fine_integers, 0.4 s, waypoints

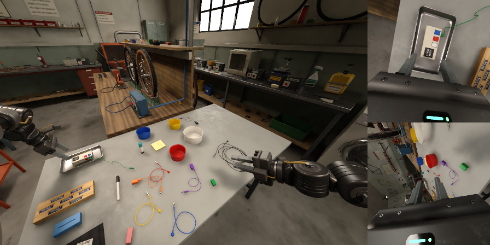R 491 -129 193, 46 78 -42, -21 -37 -91, 30. L 465 736 89, 27 -23 -94, -67 -74 -1, 60. Base. Camera 137 17 602, 81 16 -56, 19 -98 0
49145,-12902,19315,-19537,5264,-3352,2984,46477,73557,8877,27728,-10730,5104,6039,0,0,0

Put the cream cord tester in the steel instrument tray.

49151,-12900,19314,-19538,5266,-3349,2984,46110,73880,10820,27700,-10727,5089,6039,-1,0,-2
